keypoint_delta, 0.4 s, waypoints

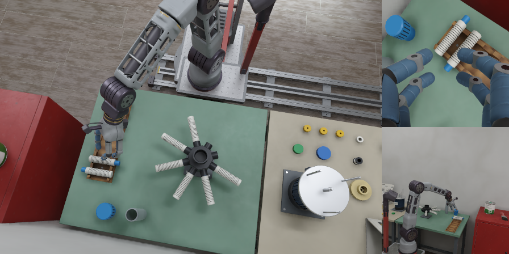R -293 904 205, -33 81 -48, -53 26 81, 31, tips 19 -23 146, 18 24 146, -18 23 146, -18 -24 146. Base. Camera 1804, 0 95 30, 100 0 0

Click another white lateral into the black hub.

R426544493528520516592536536t500500500i500500500m500500500r500501499 B500500500
